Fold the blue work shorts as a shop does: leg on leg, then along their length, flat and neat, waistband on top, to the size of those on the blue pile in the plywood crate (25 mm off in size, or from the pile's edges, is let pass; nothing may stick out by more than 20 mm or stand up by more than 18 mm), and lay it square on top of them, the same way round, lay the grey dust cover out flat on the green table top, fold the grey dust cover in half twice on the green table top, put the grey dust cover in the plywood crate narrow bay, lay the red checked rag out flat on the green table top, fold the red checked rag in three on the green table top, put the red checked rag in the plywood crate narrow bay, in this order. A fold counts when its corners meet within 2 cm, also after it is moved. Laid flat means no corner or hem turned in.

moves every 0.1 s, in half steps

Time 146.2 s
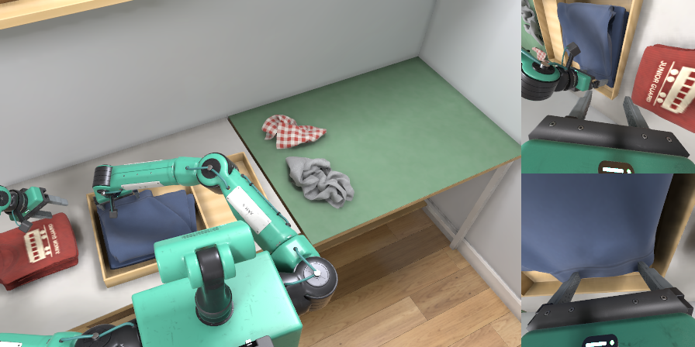C549 R388832503497595532407509464110e477752467 L353793467545579542423558474060e321776355

R502504510
hold
hold
hold
R504504505
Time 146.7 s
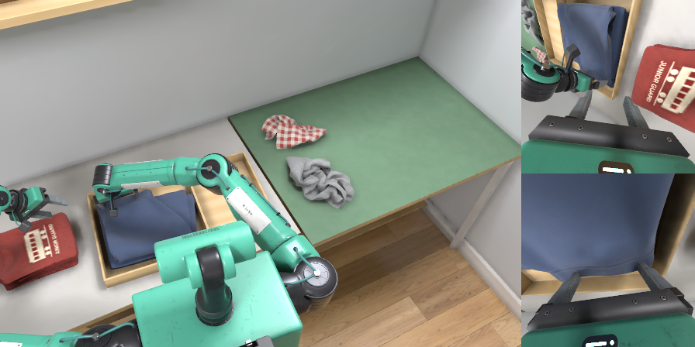C549 R387832503497595532407509463110e476752467 L353793467545579542423558474060e321776355

R503504507
R500504511
R499502513
R499502513
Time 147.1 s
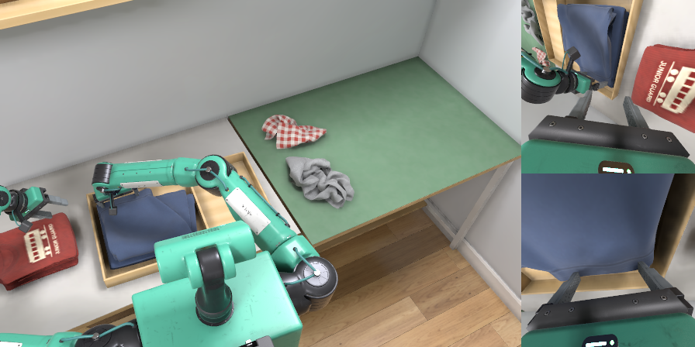C549 R387832505497595532407509463110e476753467 L353793467545579542423558474060e321776355

R500502511
R501502508
R501502508
hold
